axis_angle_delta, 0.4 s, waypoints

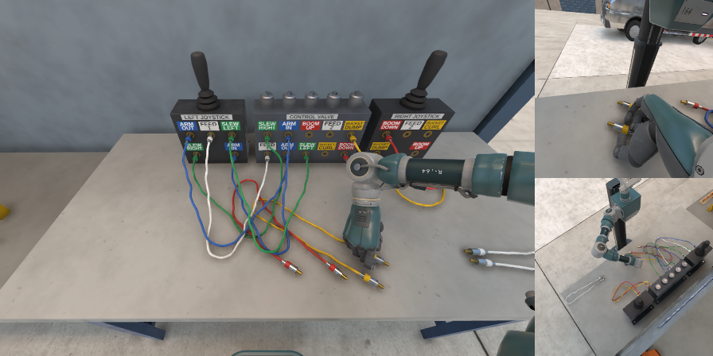R 338 -268 10, -25 -40 -88, -84 55 -1, 12, tips 17 28 107, 17 67 108, 6 44 74, -10 40 66, -21 39 59. Base. Head 0 47. Camera 132 -5 516, 68 0 -73, 0 -100 0

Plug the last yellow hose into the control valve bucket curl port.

position: -0.2 -0.2 -1.5; rotation: 0.14 -0.67 0.73 0.1; thumb: 0.0 0.0 0.0; index: 0.0 0.0 0.0; middle: 0.0 0.0 0.0; ring: 0.0 0.0 0.0; little: 0.0 0.0 0.0
base: 0.0 0.0 0.0
